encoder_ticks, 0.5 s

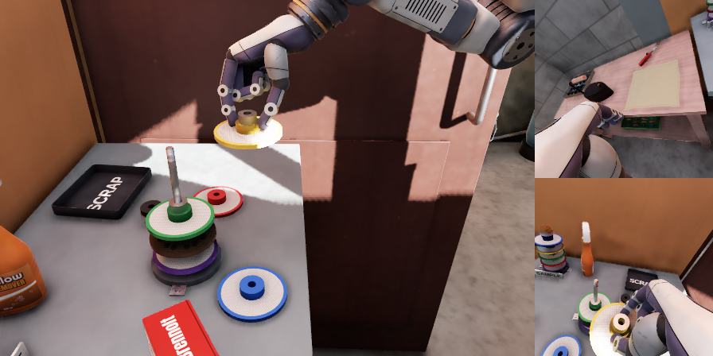R joints -19 14 19 127 10 -69 52, 422 -374 201, 33 27 -91, 65 -76 0, 14, tips 15 28 124, 15 69 125, 6 45 63, -10 43 56, -22 41 51. L joints 3 24 -16 125 10 -85 26, 465 208 216, 0 0 -100, -100 0 0, 96, tips 15 12 123, 21 -106 124, 4 -106 125, -13 -107 122, -28 -104 102. Torso joints 894. Base. Camera 663 61 410, -45 -73 -52, -85 53 -1
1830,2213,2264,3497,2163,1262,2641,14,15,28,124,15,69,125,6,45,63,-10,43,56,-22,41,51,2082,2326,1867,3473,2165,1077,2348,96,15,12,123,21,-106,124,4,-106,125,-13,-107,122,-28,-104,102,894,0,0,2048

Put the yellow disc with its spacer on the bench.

1778,2209,2216,3282,2194,1541,2573,0,17,51,116,18,45,117,6,45,63,-10,43,56,-21,41,51,2082,2326,1867,3474,2165,1076,2348,96,15,12,123,21,-106,124,4,-106,125,-13,-107,122,-28,-104,102,894,0,0,2048
